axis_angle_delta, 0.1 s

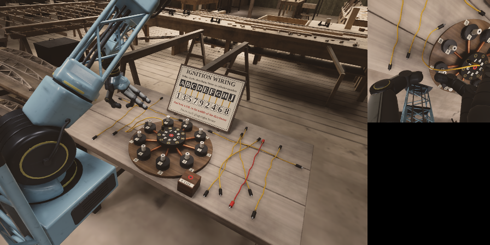R 593 228 1047, 7 -15 -99, 35 -92 17, 24, tips 0 -25 158, 30 125 157, 0 22 160, -30 125 157. Base. Camera -124 -454 1621, 75 35 -56, 46 -88 6

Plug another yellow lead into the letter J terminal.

position: -1.0 3.6 -2.7; rotation: -0.14 -0.01 -0.99 9.6; gripper: 2.3; thumb: 0.0 0.0 0.0; index: 0.0 0.1 -0.1; middle: 0.0 0.1 0.0; ring: 0.0 0.0 0.0
base: 0.0 0.0 0.0
